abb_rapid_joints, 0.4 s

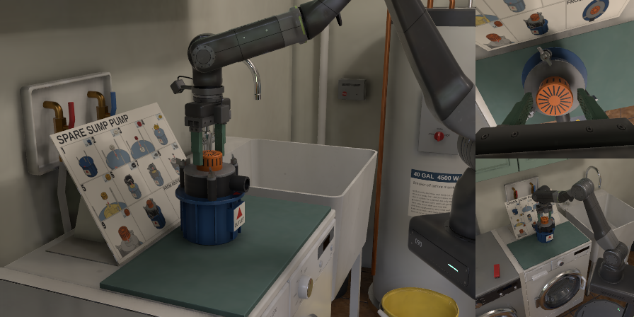R joints 16 44 64 0 73 30, 612 -225 201, 0 0 -100, -72 -69 0, 74. Torso joints 503. Camera 855 976 530, -24 -93 -27, -97 25 -1
MoveAbsJ [15.8,43.6,63.5,-0.1,72.8,30.5], vmax, fine, tool0;
g_MoveTo 73.8;
Set_torso [502.8];

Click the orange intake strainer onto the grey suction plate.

MoveAbsJ [15.7,39.8,61.5,-0.1,78.6,30.6], vmax, fine, tool0;
